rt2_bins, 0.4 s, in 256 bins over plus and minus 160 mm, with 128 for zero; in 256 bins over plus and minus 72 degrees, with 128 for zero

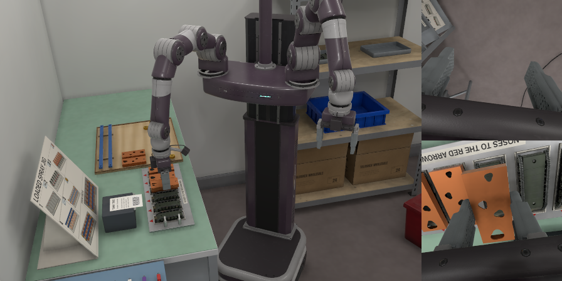R 474 -212 79, -1 0 -100, 81 59 -1, 47. L 375 385 292, 0 0 -100, 0 100 0, 94. Base. Camera 1685 585 1031, -79 -39 -48, -42 91 -5

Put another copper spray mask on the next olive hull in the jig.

0 130 130 110 128 128 128 156 128 128 128 128 128 128 0 128 128 128
